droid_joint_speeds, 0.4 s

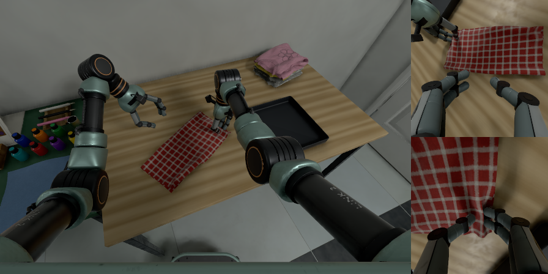R joints 51 -17 37 -8 -92 52, 626 -61 819, -5 3 -100, 78 -63 -6, 14, tips 0 -16 145, 12 15 146, -12 15 146. L joints 37 8 79 42 -112 -26, 587 175 929, 0 -53 -85, -78 53 -33, 37, tips 0 28 145, 12 -26 147, -12 -26 147. Torso joints 706. Base. Head 0 54. Camera 128 1 1457, 58 0 -81, 0 -100 0

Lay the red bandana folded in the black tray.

[-0.04, -0.02, 0.07, -0.02, -0.03, 0.00, 0.98, 0.000, -0.005, 0.004, 0.000, 0.001, 0.002, 0.000, 0.003, 0.005, 0.00, 0.00, 0.00, 0.00, 0.00, 0.00, 0.71, 0.000, 0.000, 0.000, 0.000, 0.000, 0.000, 0.000, 0.000, 0.000, 0.000, 0.000, 0.000, 0.000, 0.00, 0.00]
